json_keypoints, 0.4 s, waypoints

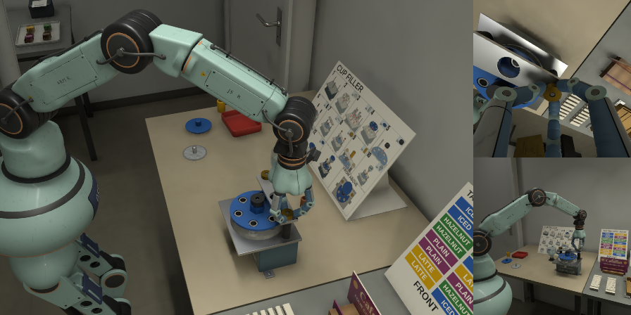R 525 -354 980, 0 0 -100, 1 -100 0, 21, tips 0 -18 146, 18 6 146, -14 12 146. Base. Camera 213 -1031 1727, 22 75 -62, 96 -29 -2
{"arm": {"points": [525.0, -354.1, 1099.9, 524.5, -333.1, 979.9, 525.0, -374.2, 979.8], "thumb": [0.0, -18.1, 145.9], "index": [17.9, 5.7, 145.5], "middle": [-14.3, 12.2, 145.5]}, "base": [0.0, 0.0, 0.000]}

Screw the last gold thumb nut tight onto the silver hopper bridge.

{"arm": {"points": [525.5, -355.3, 1100.9, 526.4, -342.4, 980.9, 524.7, -368.0, 980.9], "thumb": [0.0, 3.2, 134.8], "index": [-9.8, 0.9, 130.6], "middle": [4.1, -10.2, 129.7]}}
